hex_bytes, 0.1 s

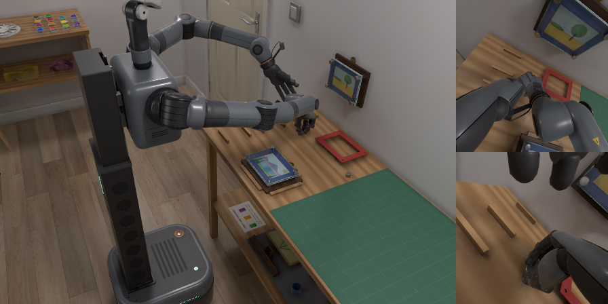R 342 1048 1507, 0 100 0, 75 0 66, 12, tips 17 30 124, 25 60 125, 6 57 125, -13 40 64. L 249 839 1468, 29 50 -82, -45 -68 -57, 27, tips 58 -103 74, 33 -140 101, 6 -153 101, -22 -144 97. Base. Camera 1867, 0 61 79, 100 0 0

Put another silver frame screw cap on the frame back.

7FE7E57D8800800800FFF8008008008017EC7F58008008008008007F0800800800800800800BA1800800800800800800800800800800800800800800800
